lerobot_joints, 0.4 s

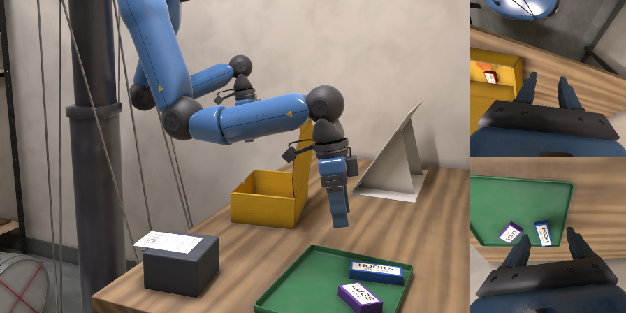R joints 17 14 91 2 -94 -10, 547 -346 123, 20 -2 -98, 11 99 0, 72. L joints 7 -26 139 2 -104 -14, 301 233 163, 18 -2 -98, 14 99 1, 44. Torso joints 770. Base. Camera 464 -1290 454, -14 96 -23, 99 14 1
{"right_j1.pos": 16.6, "right_j2.pos": 14.3, "right_j3.pos": 91.4, "right_j4.pos": 2.2, "right_j5.pos": -94.3, "right_j6.pos": -9.8, "right_grip.pos": 77, "left_j1.pos": 6.9, "left_j2.pos": -25.6, "left_j3.pos": 139.1, "left_j4.pos": 2.4, "left_j5.pos": -103.6, "left_j6.pos": -14.2, "left_grip.pos": 46, "t1.pos": 769.6, "forward.pos": 0.0, "left.pos": 0.0, "turn_left.pos": 0.0}

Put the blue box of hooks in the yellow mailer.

{"right_j1.pos": 17.3, "right_j2.pos": 26.4, "right_j3.pos": 73.2, "right_j4.pos": 2.3, "right_j5.pos": -87.9, "right_j6.pos": -10.6, "right_grip.pos": 77, "left_j1.pos": 7.0, "left_j2.pos": -25.7, "left_j3.pos": 139.2, "left_j4.pos": 2.4, "left_j5.pos": -103.6, "left_j6.pos": -14.3, "left_grip.pos": 46, "t1.pos": 769.5, "forward.pos": 0.1, "left.pos": -0.1, "turn_left.pos": 0.0}
